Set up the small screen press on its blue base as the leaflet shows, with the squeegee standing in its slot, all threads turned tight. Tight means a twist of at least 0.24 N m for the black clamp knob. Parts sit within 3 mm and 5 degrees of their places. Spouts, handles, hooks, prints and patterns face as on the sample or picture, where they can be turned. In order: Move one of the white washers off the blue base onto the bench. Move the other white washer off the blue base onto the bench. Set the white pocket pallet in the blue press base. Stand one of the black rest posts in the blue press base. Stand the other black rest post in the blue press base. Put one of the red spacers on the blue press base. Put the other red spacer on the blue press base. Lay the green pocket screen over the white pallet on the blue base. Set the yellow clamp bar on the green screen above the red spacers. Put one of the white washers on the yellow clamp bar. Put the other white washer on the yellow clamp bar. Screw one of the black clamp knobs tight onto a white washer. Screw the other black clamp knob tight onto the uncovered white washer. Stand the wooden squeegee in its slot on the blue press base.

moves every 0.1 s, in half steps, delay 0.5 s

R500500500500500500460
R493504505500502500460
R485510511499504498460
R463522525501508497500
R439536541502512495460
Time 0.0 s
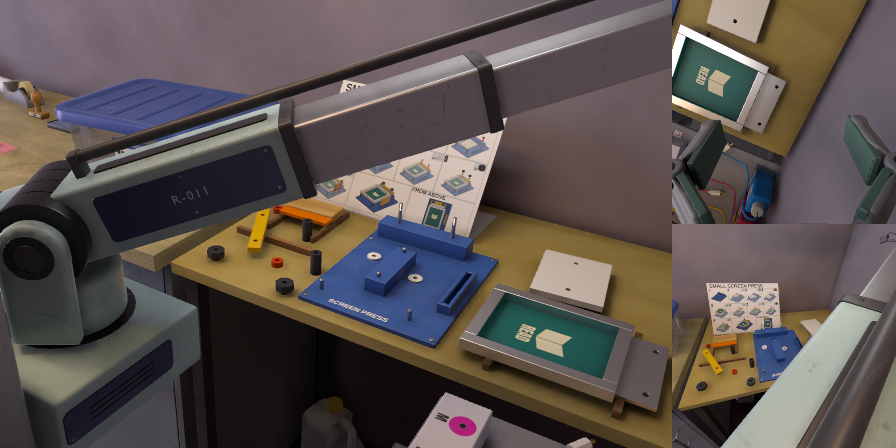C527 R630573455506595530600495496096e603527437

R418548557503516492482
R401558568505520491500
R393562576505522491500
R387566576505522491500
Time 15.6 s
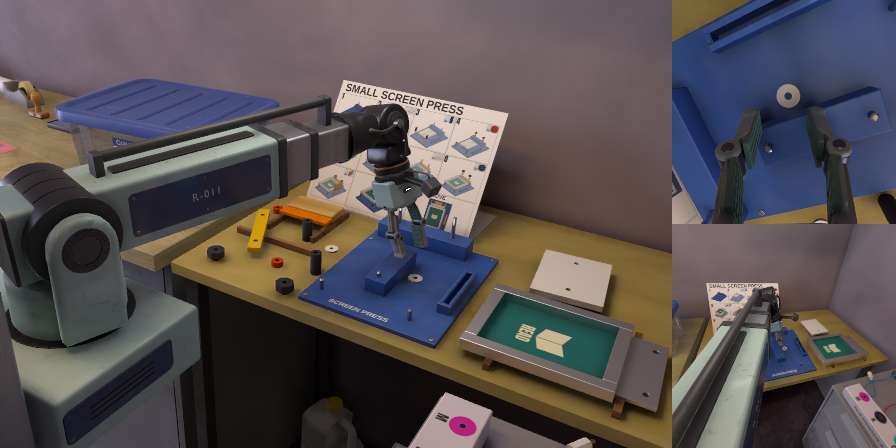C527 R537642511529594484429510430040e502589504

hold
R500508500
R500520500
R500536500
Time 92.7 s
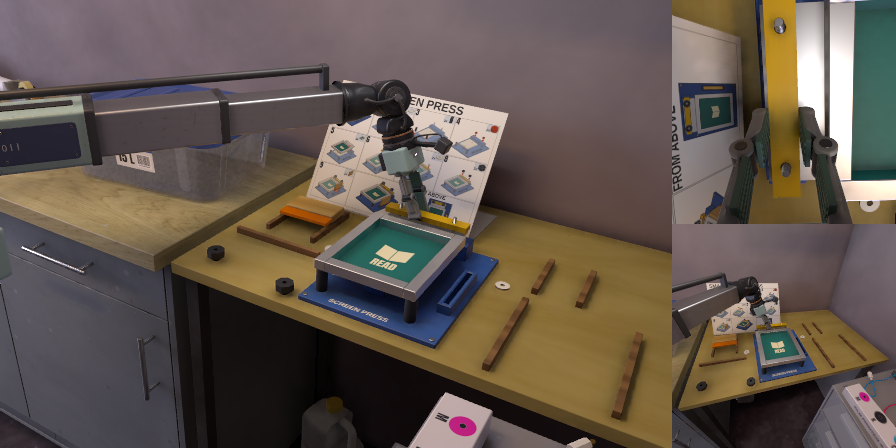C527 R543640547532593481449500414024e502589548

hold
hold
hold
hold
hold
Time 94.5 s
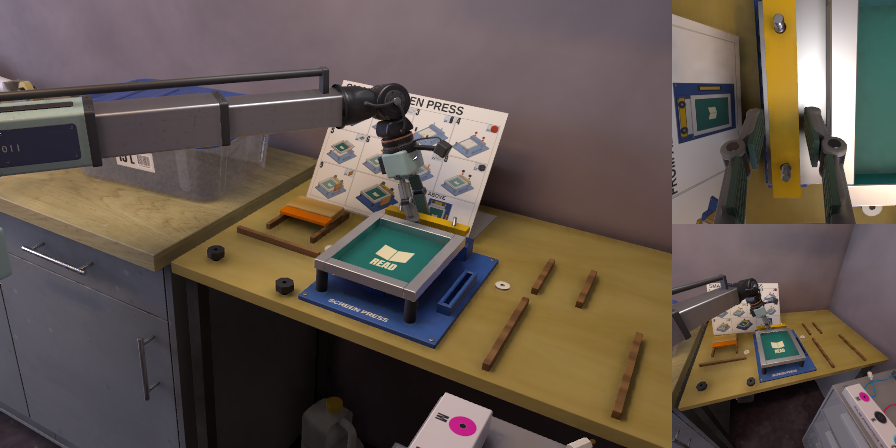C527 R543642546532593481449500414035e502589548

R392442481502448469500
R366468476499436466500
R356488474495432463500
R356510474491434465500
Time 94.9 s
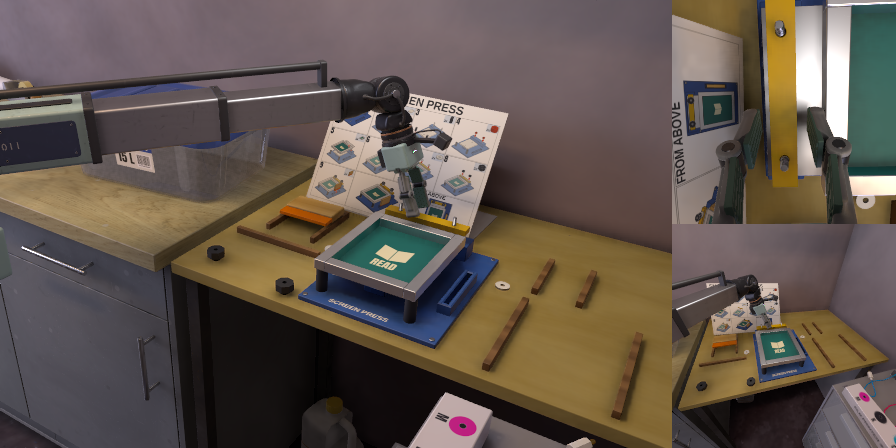C527 R542635546535592483453502412040e498584547

R362534476490440467500
R387562480489452479500
R418584485490466491500
R450582491491478499500
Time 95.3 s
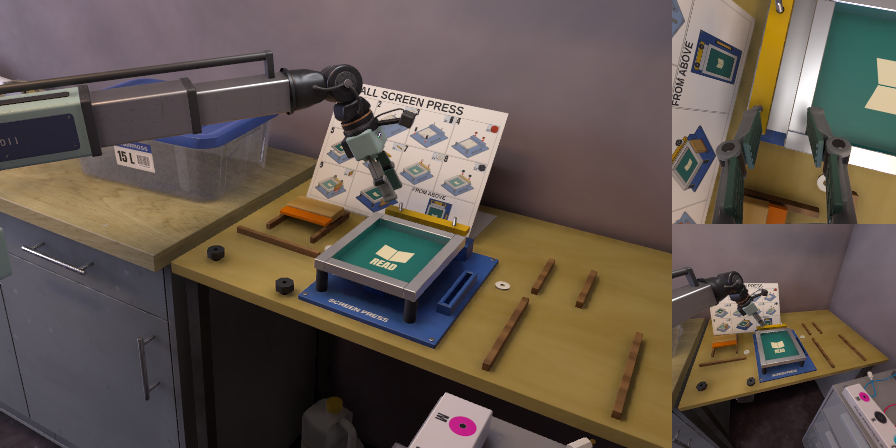C527 R523628543553585497482508402040e470581536

R472568495
R486542497
hold
hold
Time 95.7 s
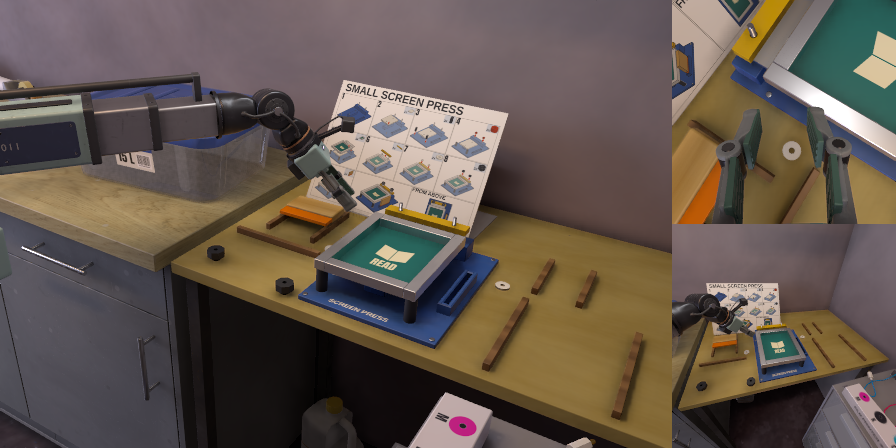C527 R504635539564577510512503401040e445592525

hold
hold
R500508500
R500518500
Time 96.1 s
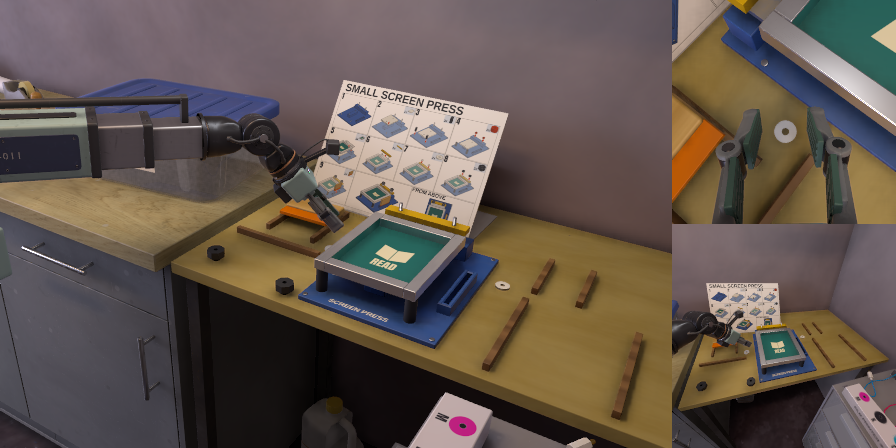C527 R501644539563577511517500401040e442599524

R500536500
R500550500
R500554500
R500548500
R500538500
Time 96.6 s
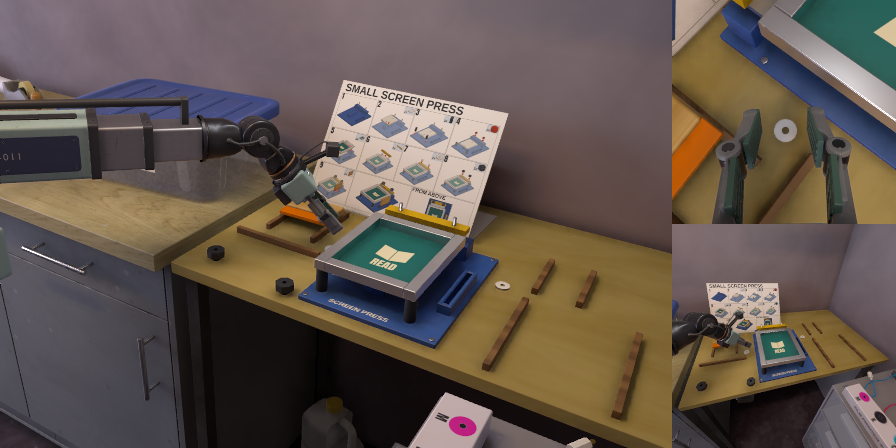C527 R500645539562577511517500401040e442600524

R500530500
R500518500
hold
hold
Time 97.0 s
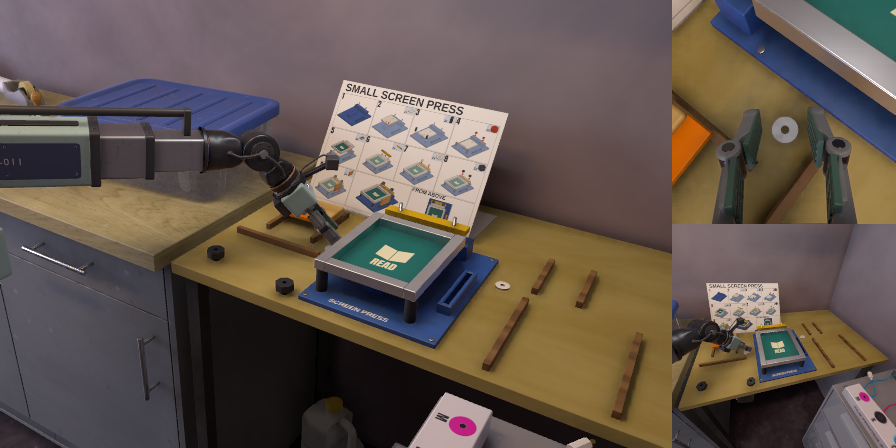C527 R501653539562577511517500401040e442606524

R500502500498500501460
hold
hold
hold
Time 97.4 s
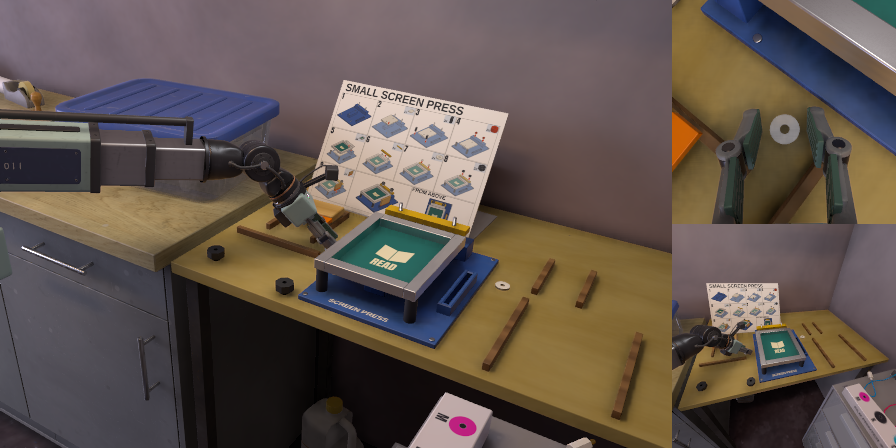C527 R501656539563577511517500401040e442609524

hold
hold
hold
hold
R500488500
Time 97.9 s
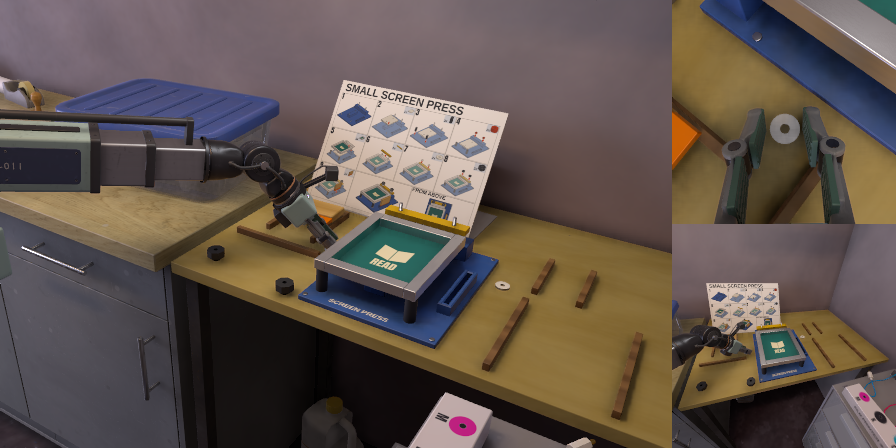C527 R500656539562578510517500401024e442609524

R502470499
R508436499503500497500
R522408500503502492500
R547390498504504490500
R573390497504506490500
R605412497503510492500
R628438496501512497500
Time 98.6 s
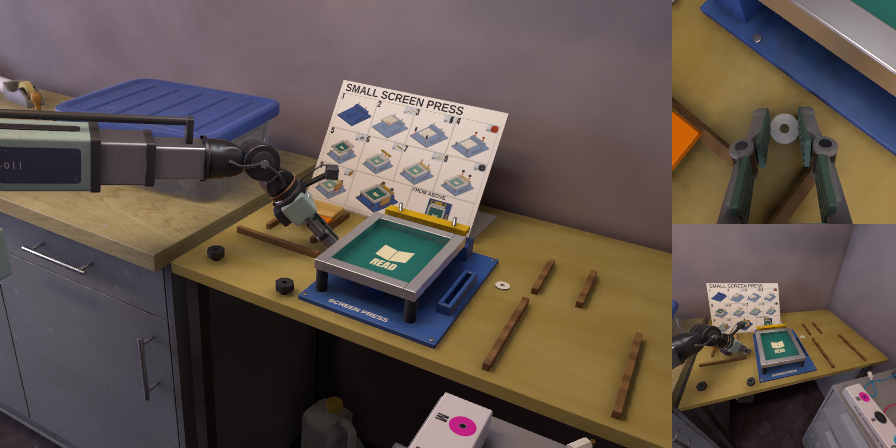C527 R501654539562578510517500401024e442606524

R646464495501514502500
R652482494500514504500
R654490494499514507500
R654496494499512507500
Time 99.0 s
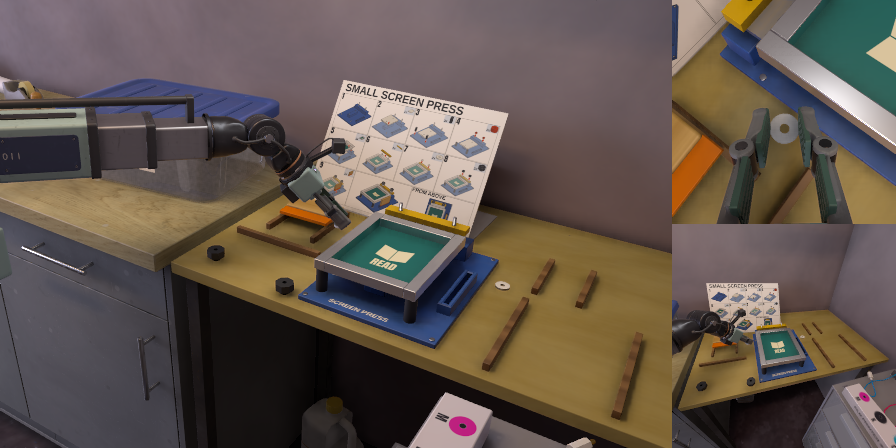C527 R506640539565575511515501401024e445597524

R646498495497512508500
R634500493498510505500
R606500494498510505500
R576498496
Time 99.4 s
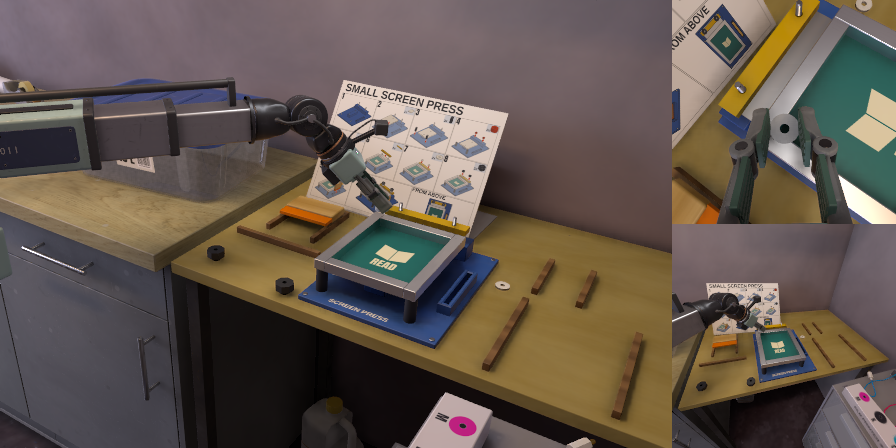C527 R530632538566575506508502400024e472589527

R543498499
hold
R506500500
hold
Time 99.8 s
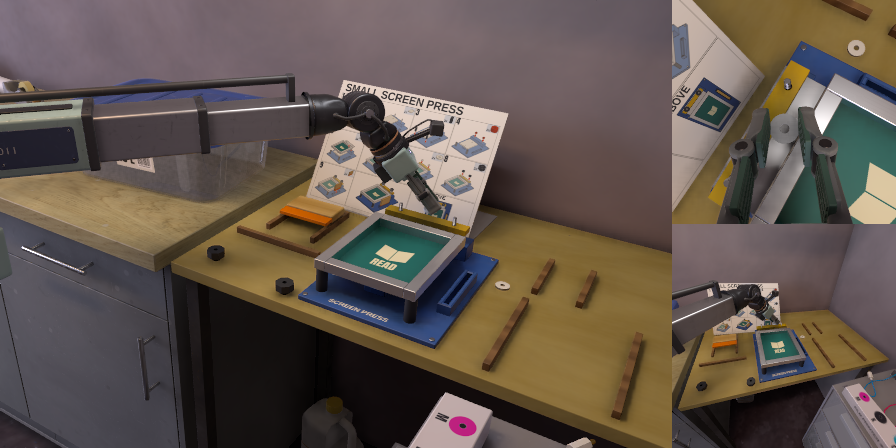C527 R553631537563578501501501400024e495588529

hold
hold
R500504500499500503500
R501510502
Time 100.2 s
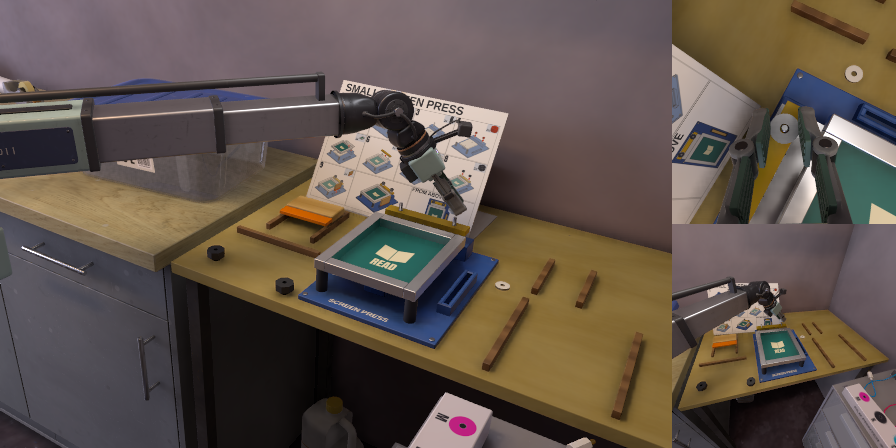C527 R560631536562578500499500400024e501587530

R501518502
R501524502501500502500
R500528500501500502500
R500528500
R500526500
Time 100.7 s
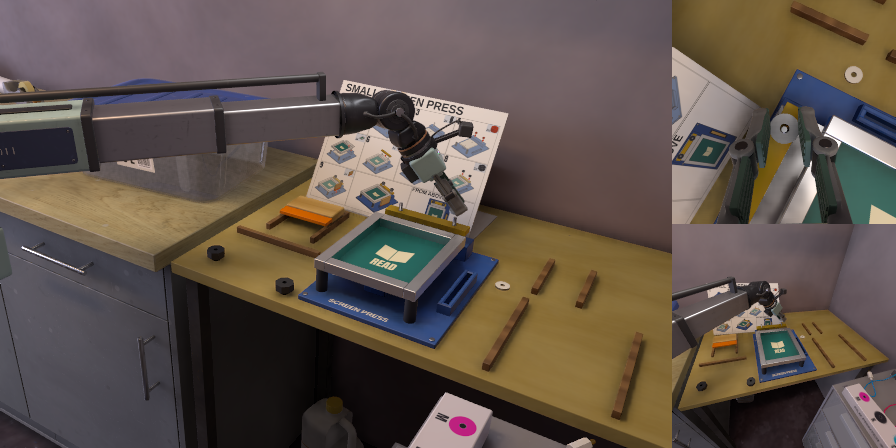C527 R560632536562579499499500400024e501588530

R500520500
hold
hold
hold
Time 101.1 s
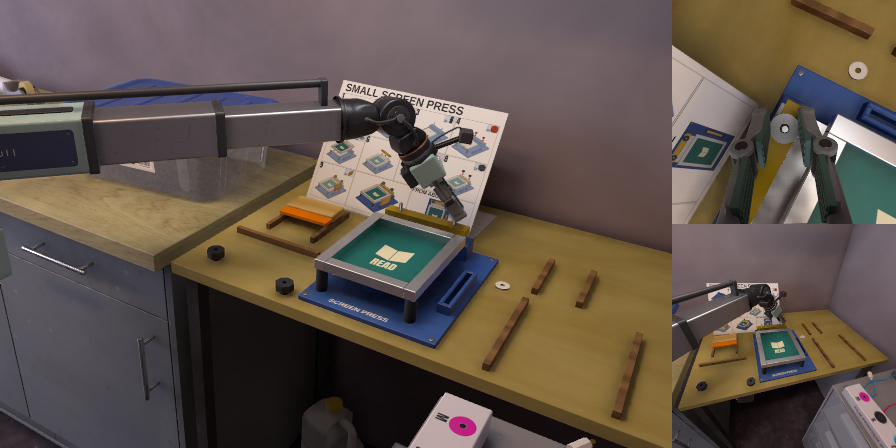C527 R560636537561579499499500400024e502591530

R500502500
hold
hold
hold
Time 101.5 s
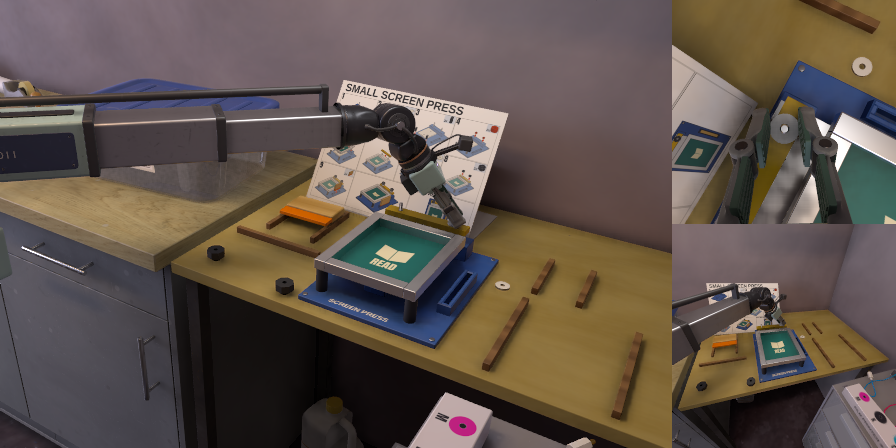C527 R560638537561579499499500400024e502593530

hold
hold
R500502500
hold
hold
R500502500500500500510
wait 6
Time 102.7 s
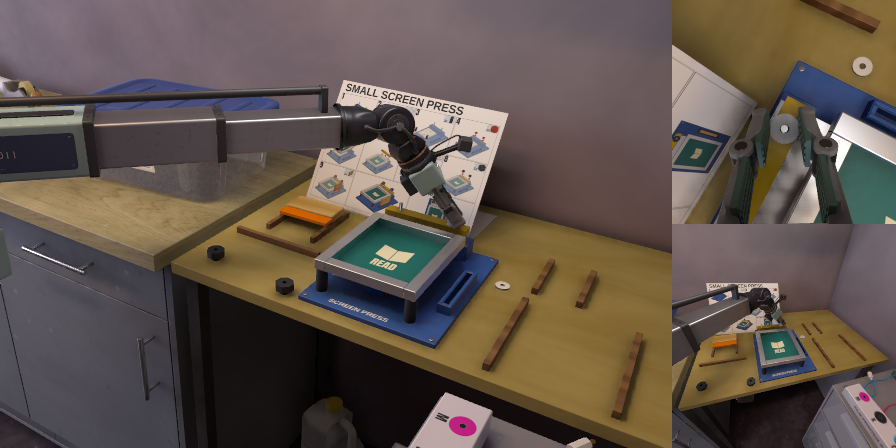C527 R560639537561579499499500400034e502594530

R500486500
R503474497501504502506
R518466477502522506500
R535470455504546509500
R555480431507572510500
R565490418506588508500
R570502409504598505500
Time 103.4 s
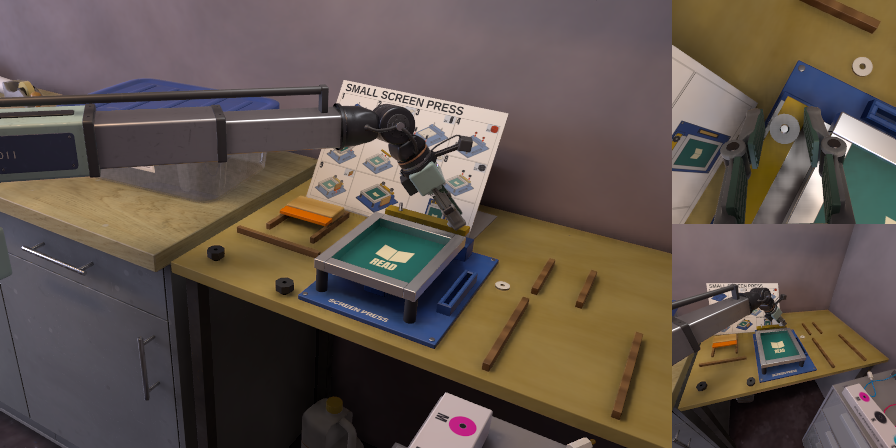C527 R560638537561579499499500400034e502593530

R568516410501600502500
R564538416496596502500
R556556426494586500500
R541560443494566500500
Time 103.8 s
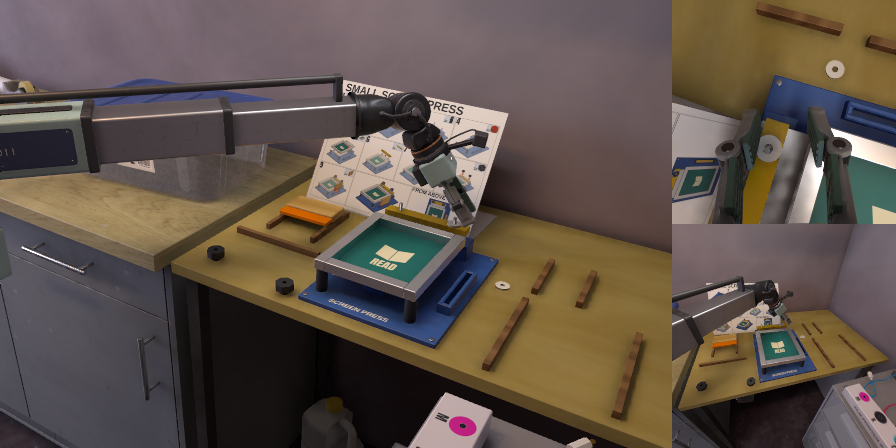C527 R567633528554583484468502405040e512587530

R529550460493546499500
R514530477496526500500
R507516491
hold
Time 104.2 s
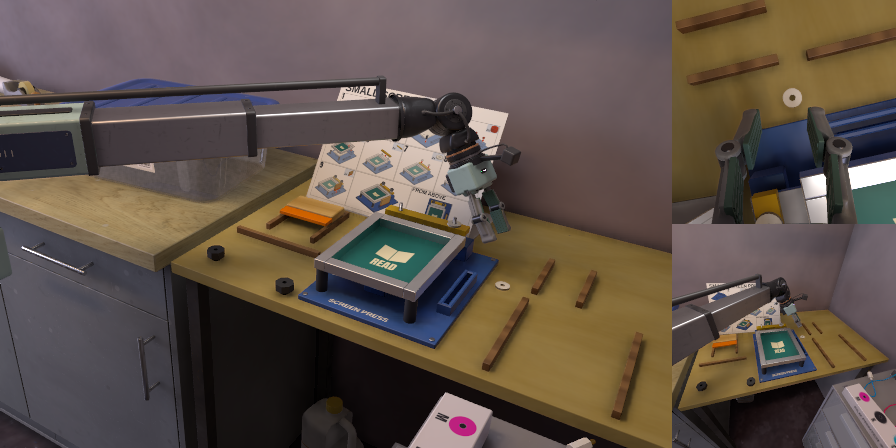C527 R578638514538583459425501433040e532591531

hold
R500500500
hold
hold
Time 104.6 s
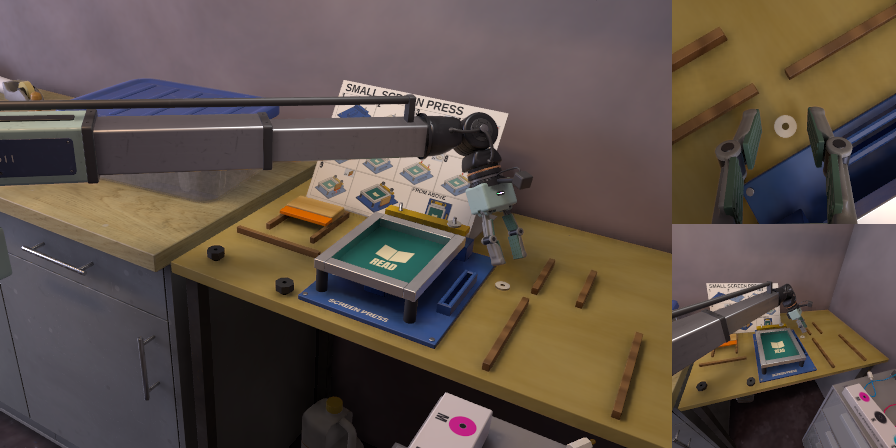C527 R581644509529582450414500450040e540597532

hold
hold
R500498500
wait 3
R500508500
R500518500
R500536500
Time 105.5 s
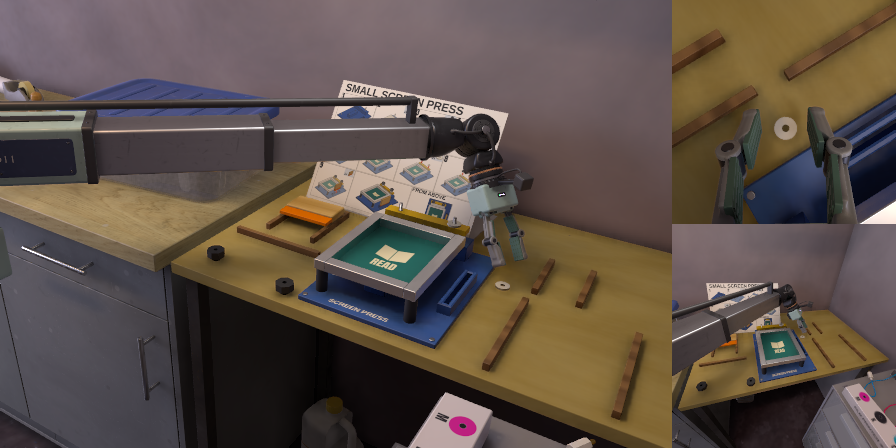C527 R581644509529582450413500450040e541597532

R500550500
R498554501
R498550501
R498538501
R500528500
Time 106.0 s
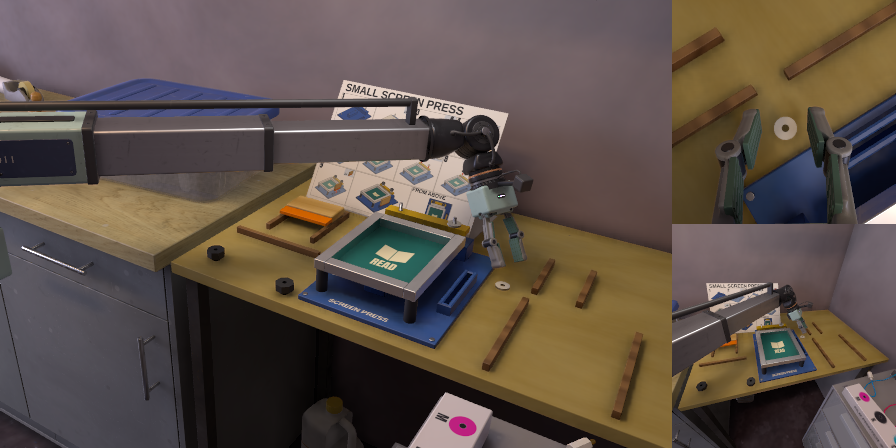C527 R581646509529582450413500450040e541599532

R500520500
hold
hold
R500500500500500500460
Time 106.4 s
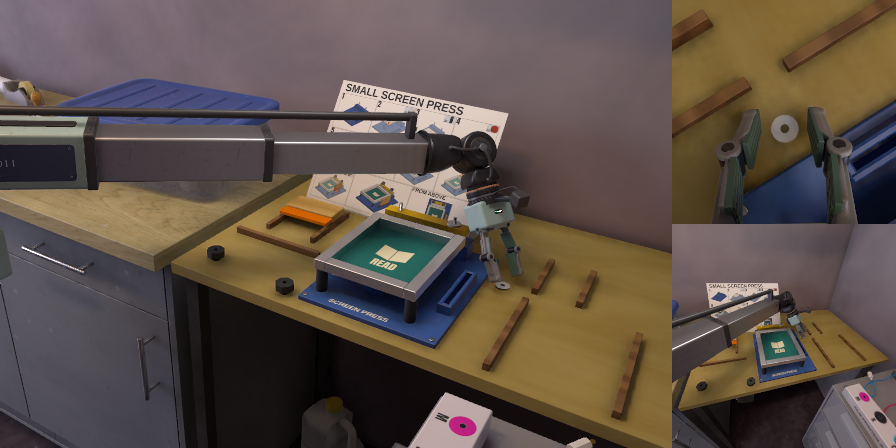C527 R581654509529582450413500450040e540606532

hold
hold
hold
hold
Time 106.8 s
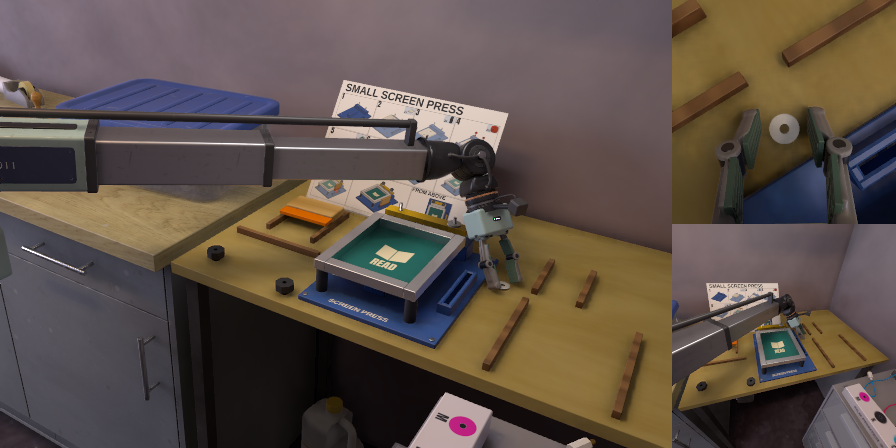C527 R581657509529582450413500450040e540608532

hold
hold
hold
R500488500
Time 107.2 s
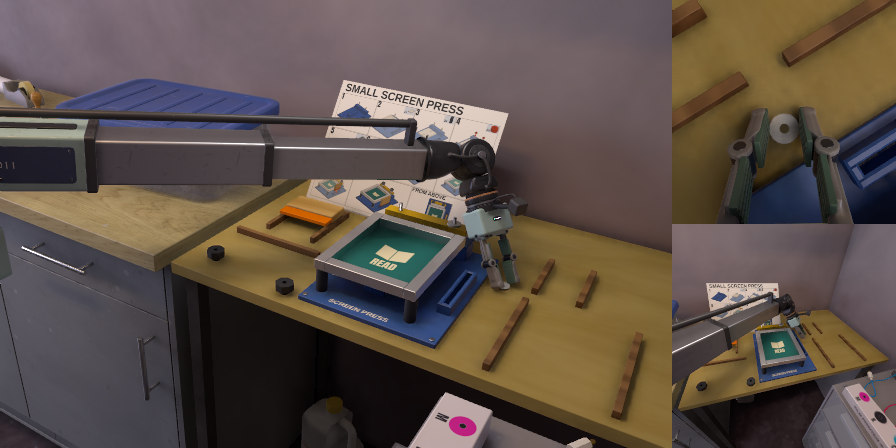C527 R581656509529582450413500450026e540608532

R499472503
R488444512503490501500
R473420524504478500500
R453404544506462500500
R434398560506450500500
R417414576507436501500
R405430588505426502500
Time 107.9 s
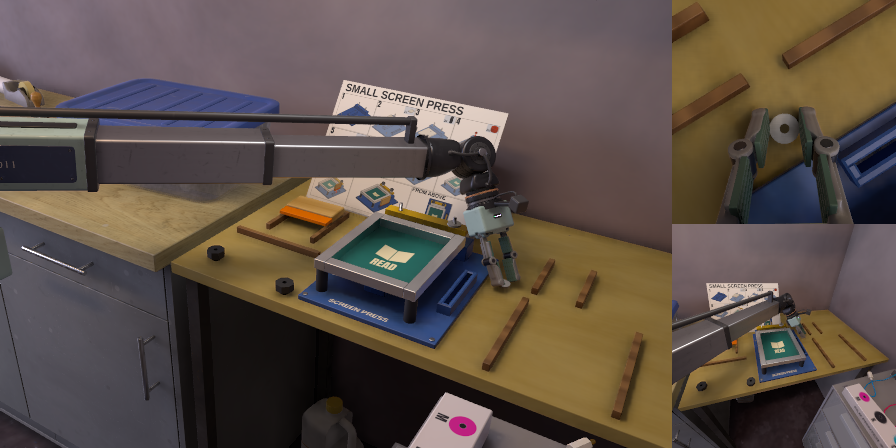C527 R581653510529582451414500449026e540605532

R396454594503418503500
R392470598503414501500
R387484602500414500500
R387490602499414498500
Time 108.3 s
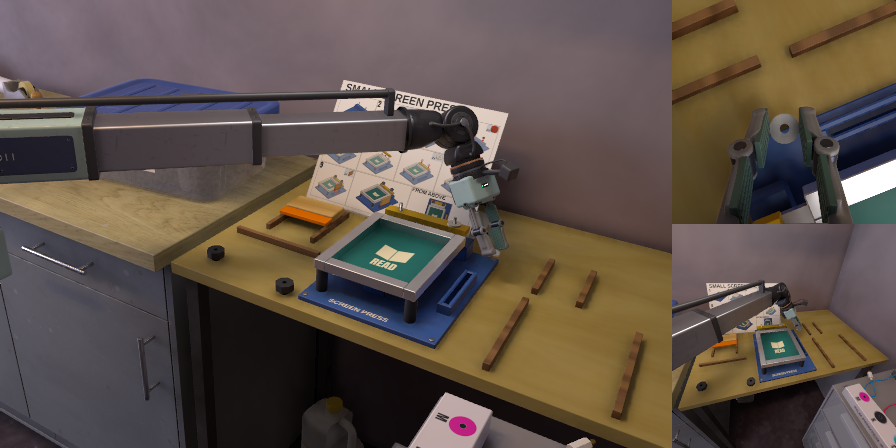C527 R572638518539584462428502430026e526591533

R393494595498418494500
R401496590497426493500
R423498570497442493500
R445498549497458493500
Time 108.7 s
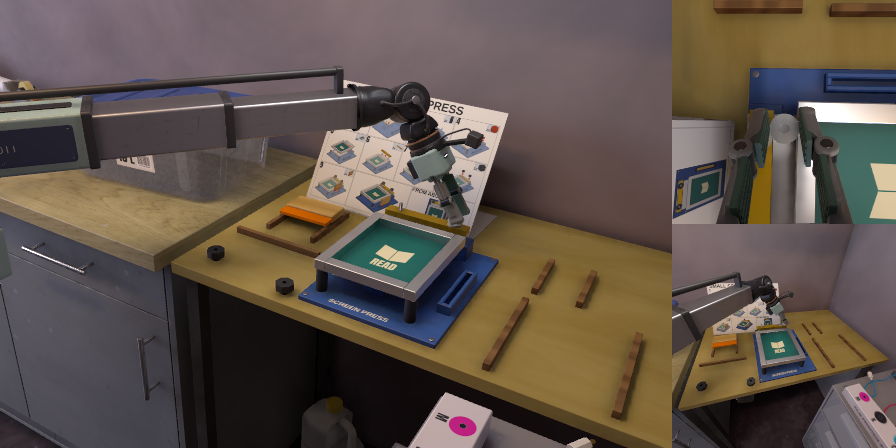C527 R555632533551585483466502406026e503585535

R469500528
R484500513499488498500
hold
hold
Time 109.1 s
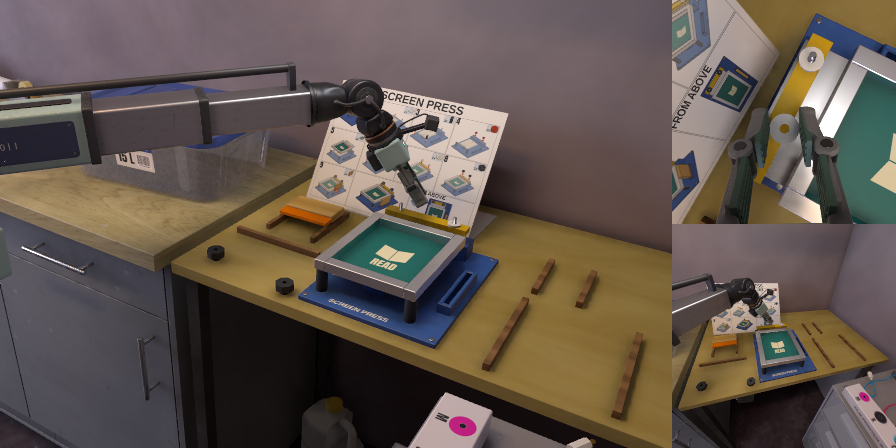C527 R539631547556583504506501400026e484585537

hold
R500504500
R500510500499500498500
R500518500
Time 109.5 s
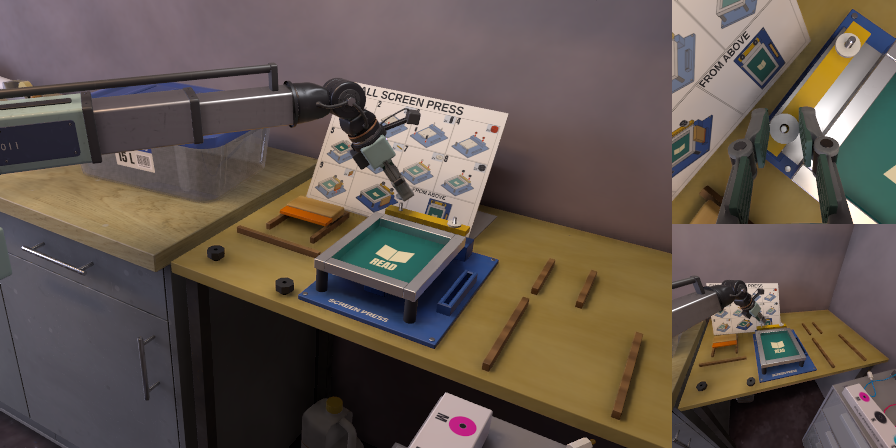C527 R535631551557582509517500401026e480586537

R500524500
R502528499
R500530500498500501500
R500528500
R500522500
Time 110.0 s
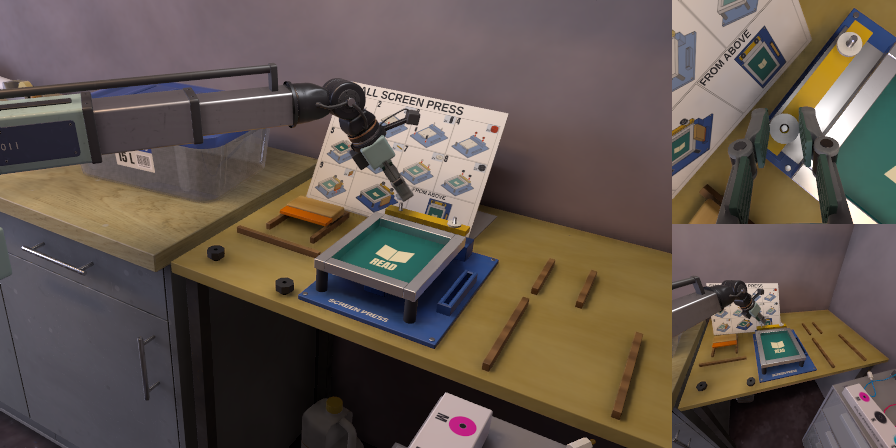C527 R535632551557582509517499401026e479587537

hold
hold
hold
hold
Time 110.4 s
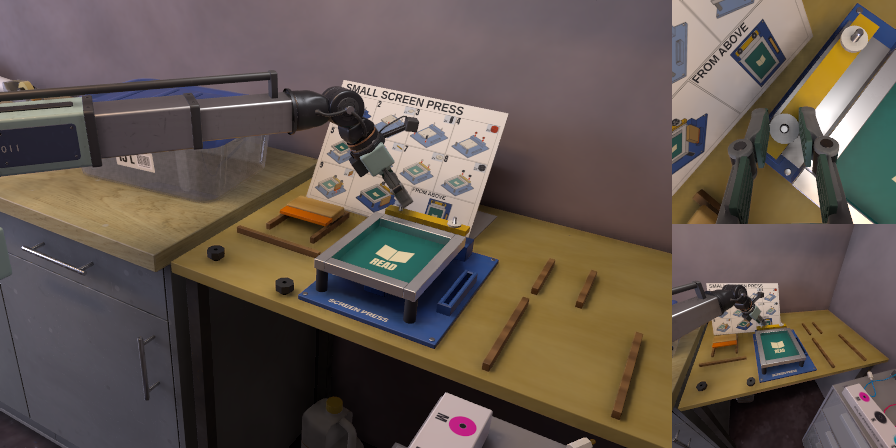C527 R535636551557581509517499401026e479591537

R500500500500500500510
hold
hold
hold
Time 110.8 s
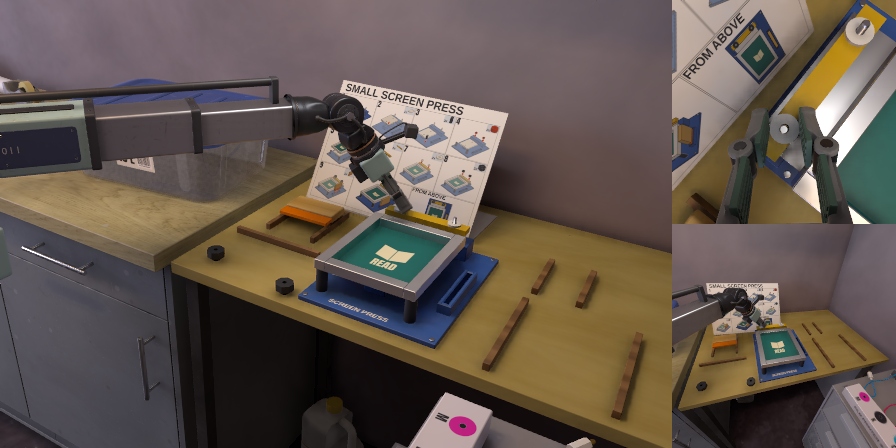C527 R535638551557582508517498401026e479592537

hold
hold
R500490500
R497478497500502500509
R478470479502508506500
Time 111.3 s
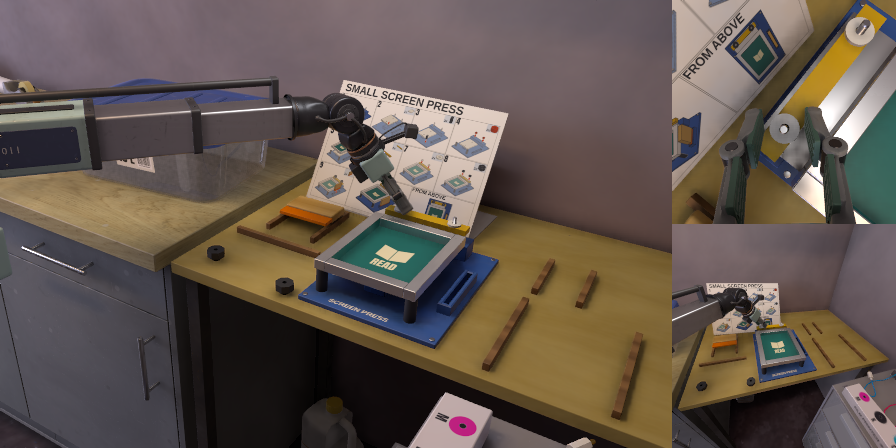C527 R535638551557582508517498401036e479592537

R456472458505516513500
R430484432509526522500
R411496414512532528500
R401504405513538531500
R395508401511540532500
R394510399510542533500
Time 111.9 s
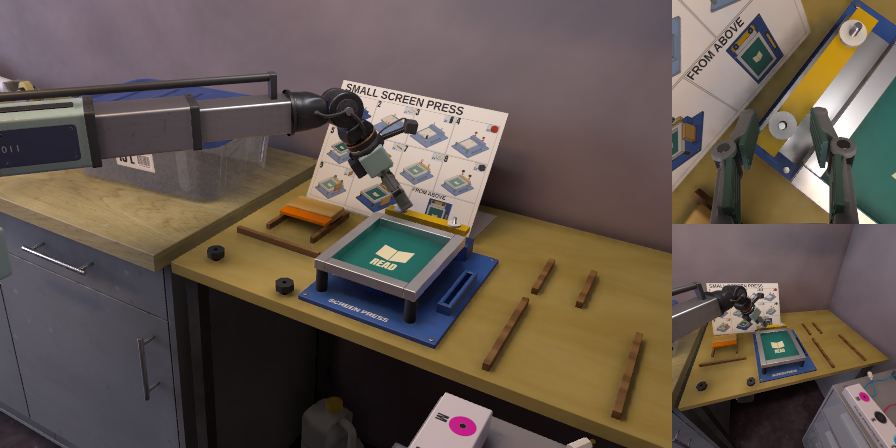C527 R534635550556582508515499401045e479590537

R394512399510544533500
R394512397508544534500
R394514397508544534500
R394520399507544536500
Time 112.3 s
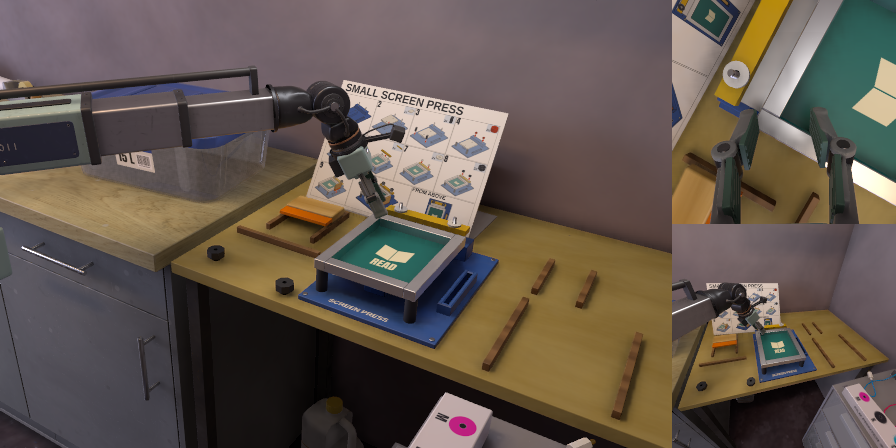C527 R519634535543590504494507400045e470585525

R396526403507544536500
R403532409504542535500
R414534419503538533500
R432530437503530527500
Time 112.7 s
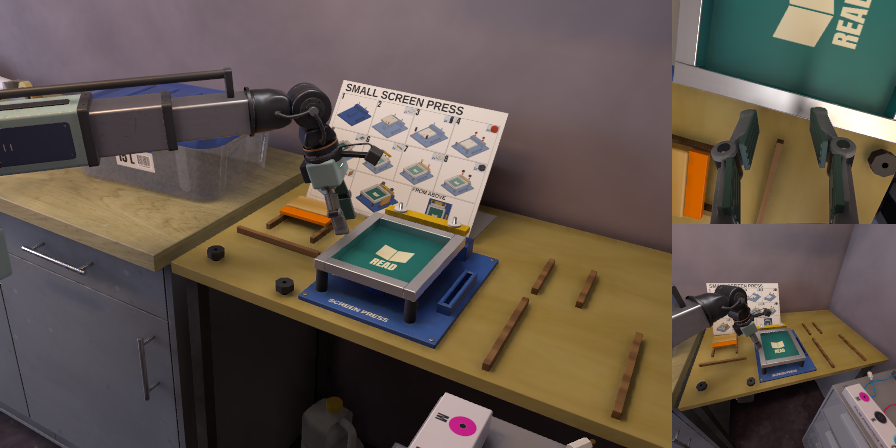C527 R504636521530596501473509404045e464584516

R453522455502522521500
R472512475
R486506488
R497502497499502503500
